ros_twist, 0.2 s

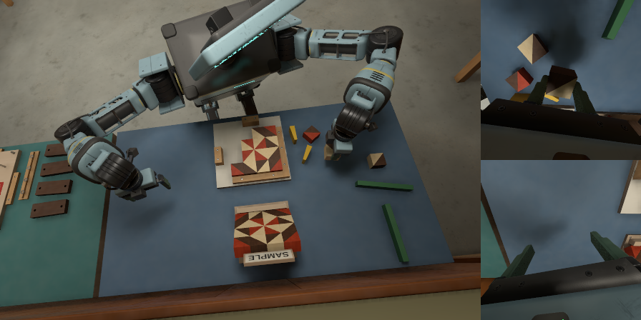R 457 -381 172, -1 0 -100, 0 100 0, 110. L 512 256 109, 0 0 -100, 92 -39 0, 47. Base. Camera 784 -106 937, -39 5 -92, 32 94 -9

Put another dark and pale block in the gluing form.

right_twist: {linear: {x: 0.000, y: 0.000, z: 0.000}, angular: {x: 0.00, y: 0.00, z: 0.00}}
right_gripper: {position: 0.110}
left_twist: {linear: {x: -0.102, y: -0.247, z: 0.001}, angular: {x: 0.00, y: 0.05, z: 0.15}}
left_gripper: {position: 0.037}
cmd_vel: {linear: {x: 0.000, y: 0.000}, angular: {z: 0.00}}
